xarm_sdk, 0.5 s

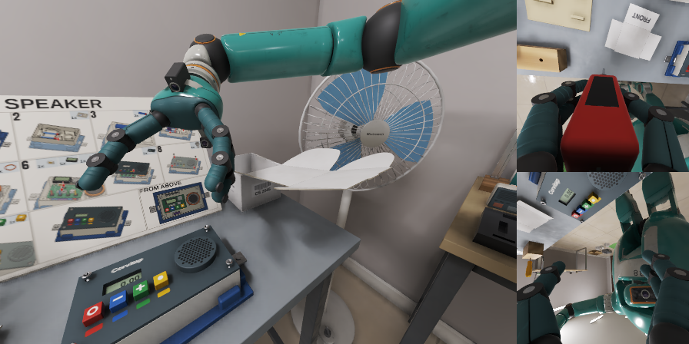R 352 -108 184, -51 64 -58, -78 -62 -1, 111, tips 0 -65 146, 12 64 147, -12 64 147. L 405 264 245, 0 0 -100, -17 -98 0, 35, tips 0 26 145, 12 -26 146, -12 -27 147. Base. Head -46 22. Camera 172 -67 254, 64 -67 -37, -72 -69 0
right.set_servo_cartesian([352.2, -107.6, 184.2, -179.5, 54.9, -51.1])
right.set_gripper_position(749)
right.move_thumb(0.0, -64.6, 145.7)
right.move_index(11.5, 63.5, 146.9)
right.move_middle(-11.5, 63.7, 146.8)
left.set_servo_cartesian([404.9, 264.1, 244.6, 180.0, 0.0, -10.0])
left.set_gripper_position(236)
left.move_thumb(0.0, 25.6, 144.9)
left.move_index(11.5, -26.5, 146.5)
left.move_middle(-11.5, -26.6, 146.6)
base.move(0.0, 0.0, 0.0)
head.move(-46.1, 21.9)

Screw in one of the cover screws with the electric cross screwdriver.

right.set_servo_cartesian([352.3, -107.7, 184.1, -179.5, 54.9, -51.1])
right.set_gripper_position(752)
right.move_thumb(0.0, -65.2, 146.1)
right.move_index(11.5, 63.9, 146.8)
right.move_middle(-11.5, 64.0, 146.7)
left.set_servo_cartesian([383.8, 172.7, 245.6, 180.0, 0.4, -53.5])
left.set_gripper_position(138)
left.move_thumb(0.0, -10.2, 126.0)
left.move_index(11.5, 5.5, 133.4)
left.move_middle(-11.5, 5.4, 134.5)
base.move(-0.1, 0.0, 0.0)
